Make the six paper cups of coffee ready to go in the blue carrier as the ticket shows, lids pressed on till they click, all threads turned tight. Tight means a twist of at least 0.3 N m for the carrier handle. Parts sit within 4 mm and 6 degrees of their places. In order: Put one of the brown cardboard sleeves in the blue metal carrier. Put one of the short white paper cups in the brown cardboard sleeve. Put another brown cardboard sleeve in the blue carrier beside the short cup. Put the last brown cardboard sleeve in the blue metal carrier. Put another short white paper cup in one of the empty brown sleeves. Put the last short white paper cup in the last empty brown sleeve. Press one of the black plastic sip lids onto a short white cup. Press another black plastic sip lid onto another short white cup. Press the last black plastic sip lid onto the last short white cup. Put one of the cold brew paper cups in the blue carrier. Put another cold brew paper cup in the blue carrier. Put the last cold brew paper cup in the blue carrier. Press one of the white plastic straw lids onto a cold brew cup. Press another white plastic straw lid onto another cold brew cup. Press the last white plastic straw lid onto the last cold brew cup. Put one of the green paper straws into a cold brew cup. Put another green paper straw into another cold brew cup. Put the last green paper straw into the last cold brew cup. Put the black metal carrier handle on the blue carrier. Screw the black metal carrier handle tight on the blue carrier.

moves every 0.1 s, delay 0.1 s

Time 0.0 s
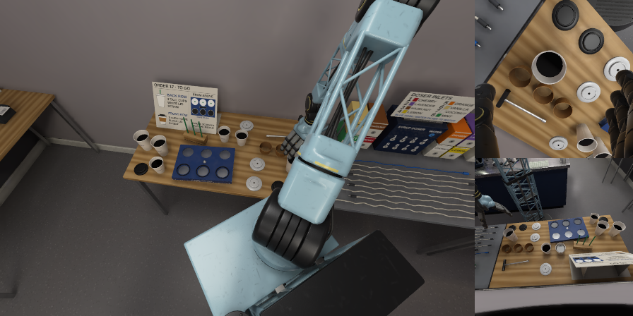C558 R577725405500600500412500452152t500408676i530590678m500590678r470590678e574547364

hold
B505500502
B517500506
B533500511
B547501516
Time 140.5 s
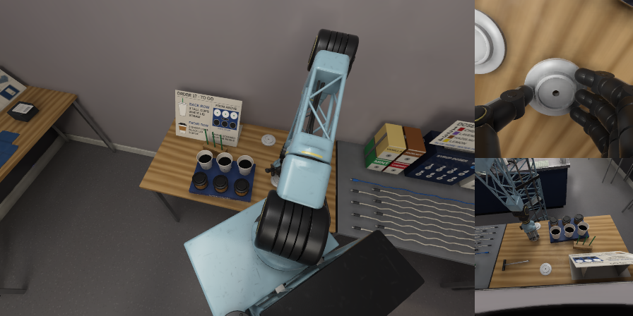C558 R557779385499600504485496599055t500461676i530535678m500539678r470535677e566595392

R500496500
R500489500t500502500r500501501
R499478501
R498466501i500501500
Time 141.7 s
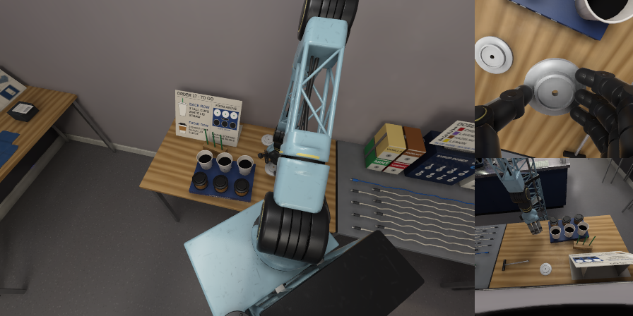C558 R542749391499600504485496599056t500460676i530536678m500539678r470536678e544564386

R449491519
R449492519
R454495516
R464500513
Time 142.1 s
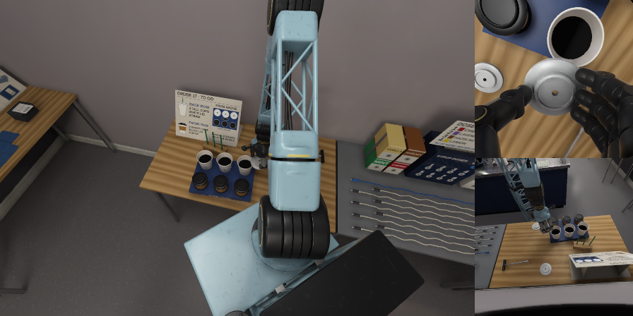C558 R522745399499600503485497599056t500460676i530536678m500539678r470537678e523561385

R477507509
R488512505
R496511502
hold
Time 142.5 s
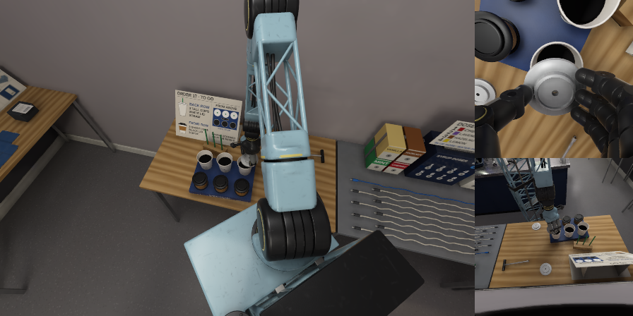C558 R514748402499600503485497599056t500460676i530536678m500539678r470537678e517564387

hold
hold
R494503499
R489507499
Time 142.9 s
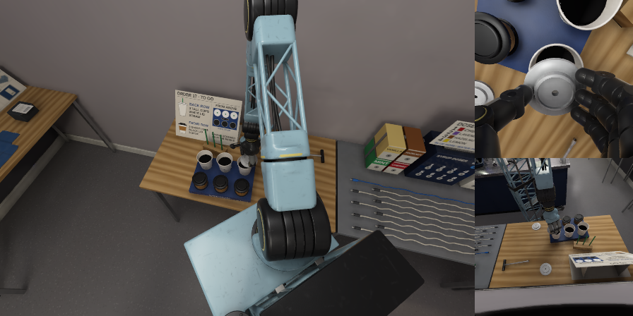C558 R514749402499600503485496599056t500460676i530536678m500539678r470537678e516565388

R486510499
R489511500
R494510500
R498509500
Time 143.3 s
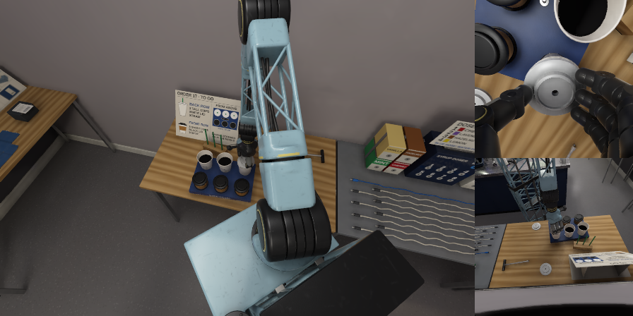C558 R509753402499600503485497599056t500460676i530536678m500539678r470537678e513569389

R500507500
R500507500
R500507500
R500508500
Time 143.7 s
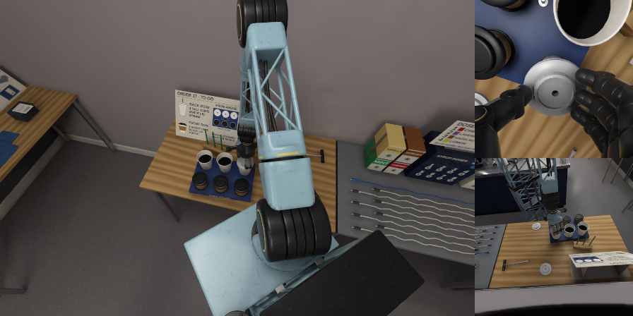C558 R509756402499600503485497599056t500460676i530536678m500539678r470537678e513571390

R500509500t500501500m500499500
Rt500500501m500501500
Rt500499500i500501500r500501500
R500509500i500502500m500502500r500502500
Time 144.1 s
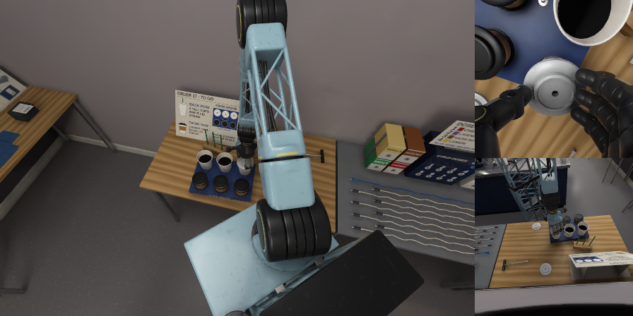C558 R509756403499600504485496599056t500459676i530536678m500539678r470537678e512571391

Rt500498500
Rt500495501i500505501m500505501r500505501
Rt500491501i500509501m500508501r500509501
Rt500490501i500511501m500509501r500511501
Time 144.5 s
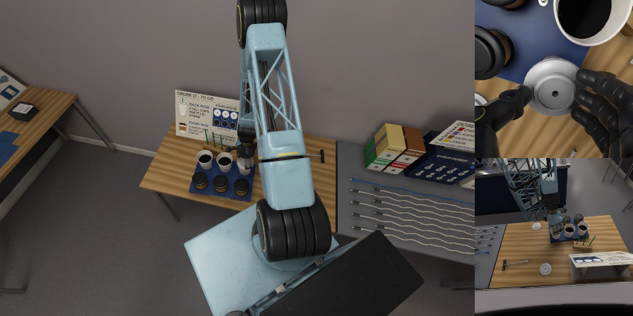C558 R509756403499600503485496599057t500460675i530536677m500540677r470537677e512571391

Rt500489501i500512501m500510501r500512501
Rt500488501i500511501m500510501r500511501
Rt500488501i500503500r500507501
Rt500487502i500498500m500511502r500498500
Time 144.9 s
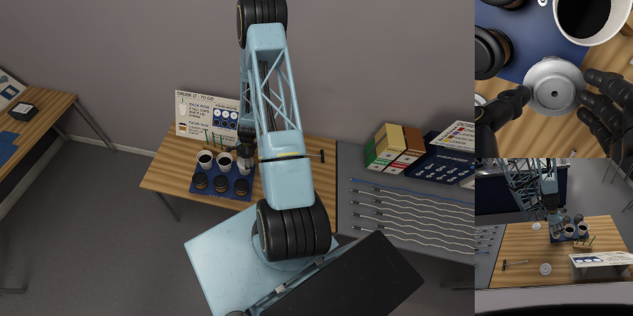C558 R509756403499600504485496599061t500458675i530548678m500542677r470548678e512571391

R500504499t500487502i500496500m500512502r500495500
R500500498t500486502m500513502
R500495498t500487501
R500487499m500499500
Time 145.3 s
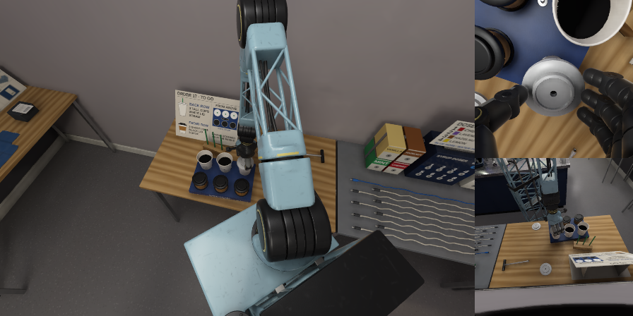C558 R509756402499600503485497599081t500448677i530546678m500552679r470545678e513571390

R500473500t500501500i500499500m500493500
R501464499t500507500m500492500
R504465496t500509500
R509475489t500507499m500497499
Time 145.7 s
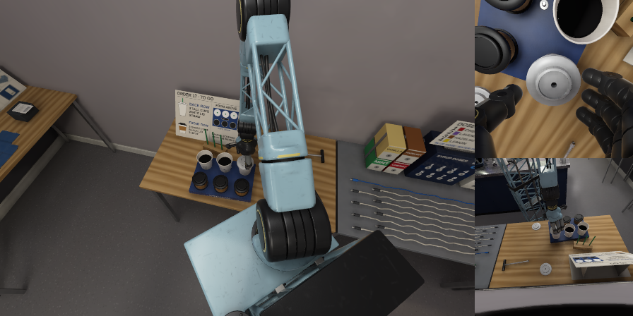C558 R509745402499600504485496599076t500448677i530545678m500547679r470545678e513559384

R517492480
R524507471
R530517463e539514511
R534520460e546519513
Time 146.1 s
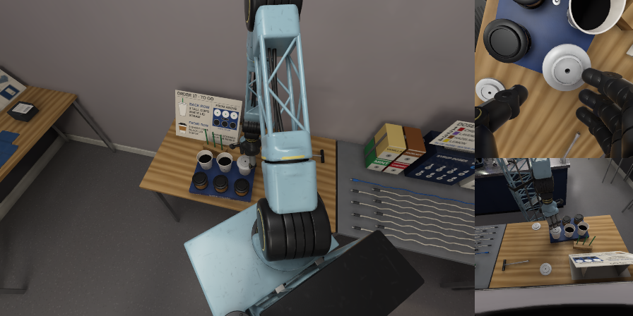C558 R516742393499600504485496599068t500453676i530545678m500545678r470545678e522558384

R536521457e550523513
R535521458e551526512
R535522457e551529510
R534522458e551532508
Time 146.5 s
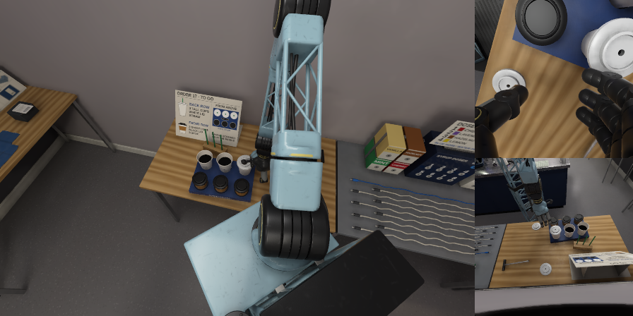C558 R528750378499600504485496599068t500453676i530545678m500545678r470545678e537566388

R533523459e550535506
R530526463e545538506
R526532469e538544507
R520536476e531548507
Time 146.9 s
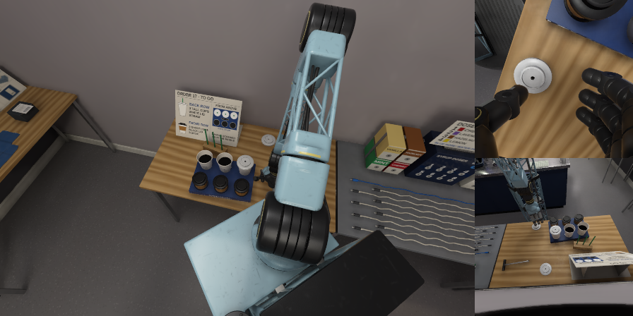C558 R541759362499600504485496599068t500453676i530545678m500545678r470545678e557579390

R514540483e523549508
R509540489e515548507
R504533494e507538506
R501522498e502525504
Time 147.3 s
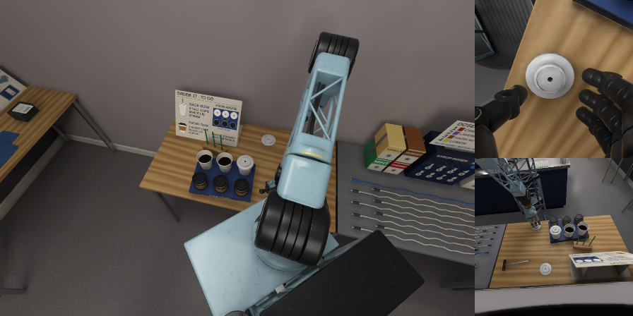C558 R547777353499600503485497599068t500453676i530545678m500545678r470545678e568603393

R500511500e501512502
Re502504500
hold
hold
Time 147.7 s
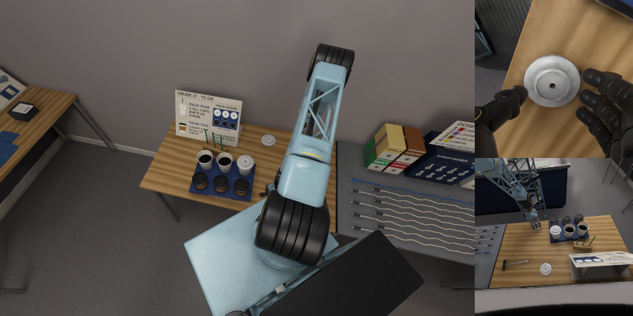C558 R548781353499600503485496599068t500453676i530545678m500545678r470545678e569606394

R500501500
R500506500
R500511500t500502500i500498500m500498500r500498500
R500514500t500505500i500495500m500495500r500495500
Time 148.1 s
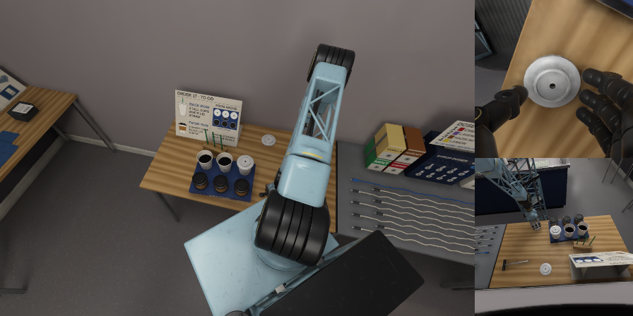C558 R548782353499600504485496599068t500453676i530545678m500545678r470545678e569607394

R500512500i500495500r500495500
R499508499t500505500i500495500m500495500r500495500
Rt500501500i500499500m500500501r500499500
R500502500t500503500i500498500m500498500r500498500
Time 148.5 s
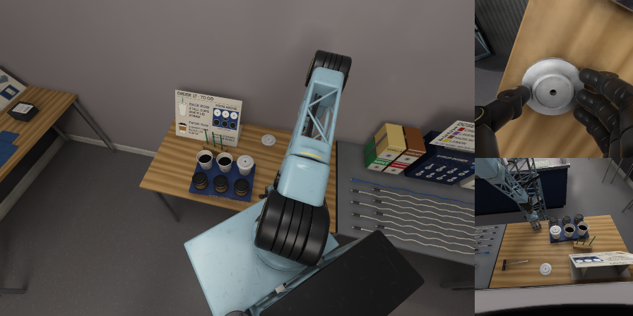C558 R547787353499600503485497599059t500458676i530540678m500540678r470540678e569612394

R500503500t500505499i500497499m500497499r500497499
R500504500
R500503501
R500500501
